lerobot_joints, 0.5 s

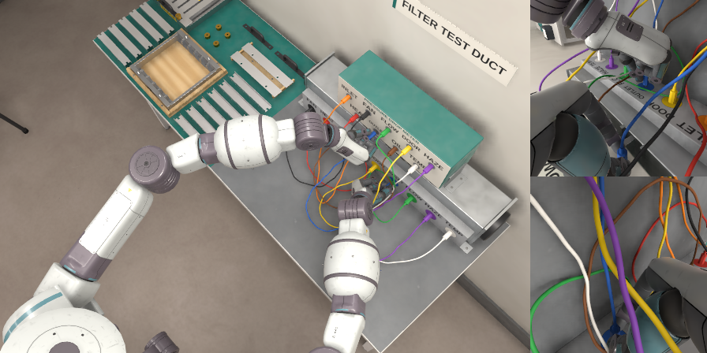R joints 130 24 -104 65 74 -33 -72, 1092 -89 51, 87 -26 -41, 1 85 -53, 0, tips 21 43 153, 24 72 155, 9 56 79. L joints 134 18 -92 54 95 -41 -88, 1113 22 212, 87 12 -48, 6 94 34, 1, tips 21 -43 153, 24 -72 155, 9 -56 78. Torso joints 268. Base. Camera 546 -370 1479, 18 37 -91, 75 -65 -12
{"right_j1.pos": 129.9, "right_j2.pos": 23.8, "right_j3.pos": -103.9, "right_j4.pos": 65.0, "right_j5.pos": 74.3, "right_j6.pos": -33.5, "right_j7.pos": -71.8, "right_grip.pos": 0, "right_thumb_x.pos": 20.9, "right_thumb_y.pos": 42.9, "right_thumb_z.pos": 153.0, "right_index_x.pos": 24.1, "right_index_y.pos": 71.9, "right_index_z.pos": 154.7, "right_middle_x.pos": 9.1, "right_middle_y.pos": 55.6, "right_middle_z.pos": 78.7, "left_j1.pos": 134.4, "left_j2.pos": 18.3, "left_j3.pos": -91.9, "left_j4.pos": 54.4, "left_j5.pos": 94.7, "left_j6.pos": -40.8, "left_j7.pos": -87.8, "left_grip.pos": 1, "left_thumb_x.pos": 21.3, "left_thumb_y.pos": -43.2, "left_thumb_z.pos": 153.2, "left_index_x.pos": 24.0, "left_index_y.pos": -72.3, "left_index_z.pos": 155.1, "left_middle_x.pos": 8.8, "left_middle_y.pos": -56.2, "left_middle_z.pos": 78.0, "t1.pos": 268.5, "forward.pos": 0.0, "left.pos": 0.0, "turn_left.pos": 0.0}

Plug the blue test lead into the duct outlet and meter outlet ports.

{"right_j1.pos": 129.5, "right_j2.pos": 23.3, "right_j3.pos": -103.7, "right_j4.pos": 63.5, "right_j5.pos": 75.2, "right_j6.pos": -33.2, "right_j7.pos": -73.3, "right_grip.pos": 0, "right_thumb_x.pos": 25.0, "right_thumb_y.pos": 75.5, "right_thumb_z.pos": 139.4, "right_index_x.pos": 30.0, "right_index_y.pos": 40.0, "right_index_z.pos": 140.0, "right_middle_x.pos": 9.1, "right_middle_y.pos": 55.5, "right_middle_z.pos": 78.6, "left_j1.pos": 135.0, "left_j2.pos": 17.5, "left_j3.pos": -93.9, "left_j4.pos": 53.5, "left_j5.pos": 94.3, "left_j6.pos": -39.5, "left_j7.pos": -85.9, "left_grip.pos": 0, "left_thumb_x.pos": 25.3, "left_thumb_y.pos": -77.5, "left_thumb_z.pos": 139.2, "left_index_x.pos": 30.2, "left_index_y.pos": -40.0, "left_index_z.pos": 140.0, "left_middle_x.pos": 8.8, "left_middle_y.pos": -56.2, "left_middle_z.pos": 79.0, "t1.pos": 267.7, "forward.pos": 0.0, "left.pos": 0.0, "turn_left.pos": 0.0}
